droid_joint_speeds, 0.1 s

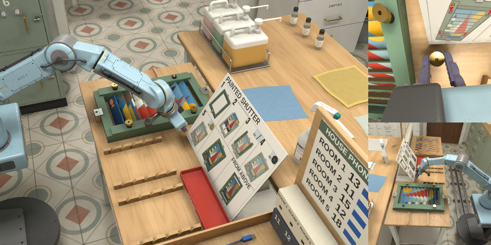R joints 15 54 -15 68 27 48 -68, 743 -236 918, 46 6 -89, 13 -99 0, 27. Torso joints 495. Base. Camera 329 -1312 1968, 28 69 -67, 93 -36 2

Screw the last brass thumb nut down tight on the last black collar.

[-0.36, -0.03, -0.09, 0.06, 0.10, -0.01, 0.02, 1.00, 0.005, 0.000, 0.000, 0.00]
